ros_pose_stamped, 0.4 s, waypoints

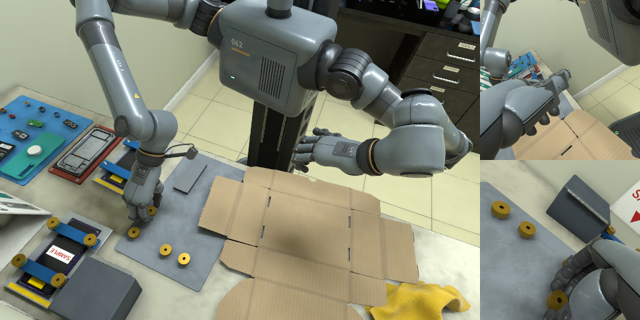R 545 -24 842, -1 0 -100, 98 18 -1, 23, tips 17 27 124, 25 66 125, 6 66 125, -13 40 67. L 296 287 1003, -20 -11 -97, -12 99 -9, 0, tips 67 -95 79, 27 -81 105, 6 -85 111, -16 -79 106. Camera 755 349 1516, -55 -33 -77, -57 82 5
right_pose: {position: {x: 0.5455, y: -0.0243, z: 0.8419}, orientation: {x: -0.642, y: -0.766, z: 0.005, w: 0.002}}
right_gripper: {position: 0.0229}
right_thumb: {thumb_x: 0.0173, thumb_y: 0.0268, thumb_z: 0.1235}
right_index: {index_x: 0.0252, index_y: 0.0662, index_z: 0.1251}
right_middle: {middle_x: 0.0056, middle_y: 0.0662, middle_z: 0.1247}
right_ring: {ring_x: -0.0131, ring_y: 0.0401, ring_z: 0.0670}
left_pose: {position: {x: 0.2960, y: 0.2870, z: 1.0033}, orientation: {x: 0.053, y: -0.992, z: 0.051, w: 0.103}}
left_gripper: {position: 0.0000}
left_thumb: {thumb_x: 0.0672, thumb_y: -0.0948, thumb_z: 0.0795}
left_index: {index_x: 0.0272, index_y: -0.0811, index_z: 0.1048}
left_middle: {middle_x: 0.0056, middle_y: -0.0847, middle_z: 0.1112}
left_ring: {ring_x: -0.0158, ring_y: -0.0789, ring_z: 0.1059}

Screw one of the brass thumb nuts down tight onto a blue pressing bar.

right_pose: {position: {x: 0.5455, y: -0.0244, z: 0.8420}, orientation: {x: -0.642, y: -0.766, z: 0.005, w: 0.002}}
right_gripper: {position: 0.0058}
right_thumb: {thumb_x: 0.0181, thumb_y: 0.0367, thumb_z: 0.1218}
right_index: {index_x: 0.0250, index_y: 0.0578, index_z: 0.1236}
right_middle: {middle_x: 0.0056, middle_y: 0.0612, middle_z: 0.1231}
right_ring: {ring_x: -0.0131, ring_y: 0.0401, ring_z: 0.0660}
left_pose: {position: {x: 0.2959, y: 0.2869, z: 1.0033}, orientation: {x: 0.053, y: -0.992, z: 0.051, w: 0.103}}
left_thumb: {thumb_x: 0.0666, thumb_y: -0.0951, thumb_z: 0.0793}
left_index: {index_x: 0.0277, index_y: -0.0807, index_z: 0.1052}
left_middle: {middle_x: 0.0056, middle_y: -0.0849, middle_z: 0.1112}
left_ring: {ring_x: -0.0158, ring_y: -0.0790, ring_z: 0.1052}
